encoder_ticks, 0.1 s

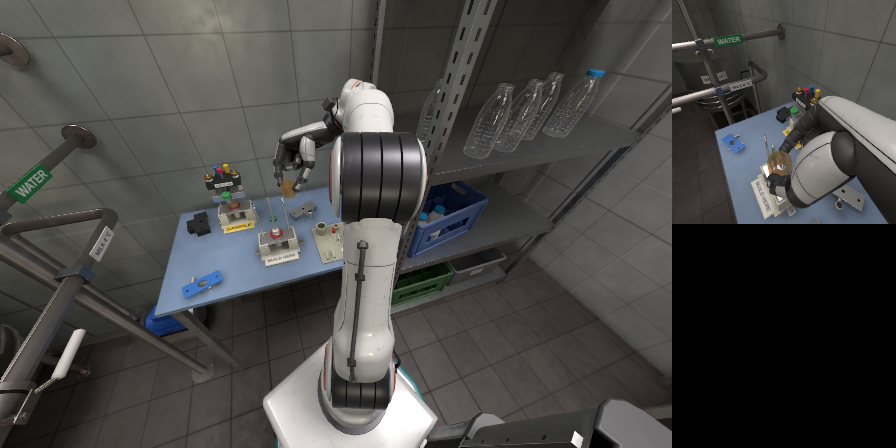R joints 42 12 87 12 111 -90, 516 -150 1086, -21 55 -81, 94 35 -1, 20, tips 22 38 176, 22 94 178, 10 63 89, -15 60 80, -31 59 73. Torso joints 391. Base. Camera 3 102 1461, 54 -46 -70, -65 -76 0
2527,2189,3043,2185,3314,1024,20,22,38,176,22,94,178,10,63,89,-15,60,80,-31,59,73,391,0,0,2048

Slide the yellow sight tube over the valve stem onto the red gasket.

2486,2125,3107,2275,3174,1176,5,22,49,174,23,82,175,10,63,89,-15,60,80,-30,59,73,391,0,0,2048
